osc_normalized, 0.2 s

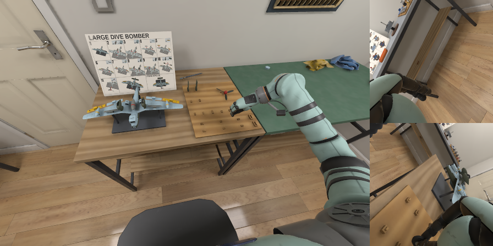R 474 -303 920, 26 10 -96, 6 99 12, 0, tips 13 32 104, 14 46 105, 5 37 53. L 147 555 904, -21 -1 -98, -15 -99 4, 81, tips 13 10 103, 18 -89 104, 3 -90 105. Base. Camera 147 -15 1339, 59 -13 -80, -18 -98 3

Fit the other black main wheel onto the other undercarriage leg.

[0.043, 0.268, 0.079, -0.013, 0.006, -0.001, 1.00, 0.000, 0.000, 0.000, 0.000, 0.000, 0.000, 0.000, 0.000, 0.000, 0.000, 0.000, 0.000, 0.000, 0.000, 0.000, -1.00, 0.000, 0.000, 0.000, 0.000, 0.000, 0.000, 0.000, 0.000, 0.000, 0.000, 0.000, 0.000]
